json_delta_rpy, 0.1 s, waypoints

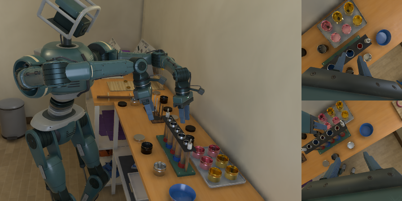R 523 -12 316, 30 17 -94, 50 -87 0, 70. L 603 169 241, 25 -1 -97, -3 -100 1, 36. Base. Camera 1016 -891 830, -45 79 -41, 84 53 9

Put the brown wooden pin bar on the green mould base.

{"right": {"position": {"x": -0.6, "y": -0.6, "z": 0.1}}, "left": {"position": {"x": -20.0, "y": 20.5, "z": -1.3}, "rotation": {"roll": 0.0, "pitch": 4.0, "yaw": 2.3}}, "base": {"forward": -0.3, "left": 0.1, "turn_left": 0.0}}
